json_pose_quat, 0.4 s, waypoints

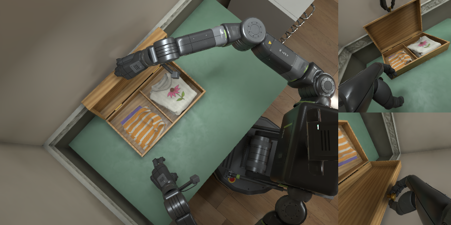R 746 -109 1093, 57 -31 -77, 47 88 0, 13, tips 16 33 124, 24 60 126, 6 62 125, -10 43 56, -22 42 51. L 489 209 938, -12 -21 -97, -87 49 0, 59, tips 15 -10 124, 24 -84 125, 6 -84 125, -10 -40 66, -22 -39 59. Base. Camera 500 168 2115, 4 -15 -99, -96 -27 0
{"right": {"position": [0.746, -0.109, 1.093], "rotation": [0.332, 0.228, 0.911, -0.085], "gripper": 0.013, "thumb": [0.016, 0.033, 0.124], "index": [0.024, 0.060, 0.126], "middle": [0.006, 0.062, 0.125], "ring": [-0.010, 0.043, 0.056], "little": [-0.022, 0.042, 0.051]}, "left": {"position": [0.489, 0.209, 0.938], "rotation": [0.106, 0.501, -0.857, 0.060], "gripper": 0.059, "thumb": [0.015, -0.010, 0.124], "index": [0.024, -0.084, 0.125], "middle": [0.006, -0.084, 0.125], "ring": [-0.010, -0.040, 0.066], "little": [-0.022, -0.039, 0.059]}, "base": [0.000, 0.000, 0.000]}

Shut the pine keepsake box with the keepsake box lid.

{"right": {"position": [0.736, -0.104, 1.095], "rotation": [0.335, 0.229, 0.910, -0.084], "gripper": 0.000, "thumb": [0.018, 0.051, 0.118], "index": [0.022, 0.048, 0.122], "middle": [0.006, 0.053, 0.121], "ring": [-0.011, 0.044, 0.056]}}
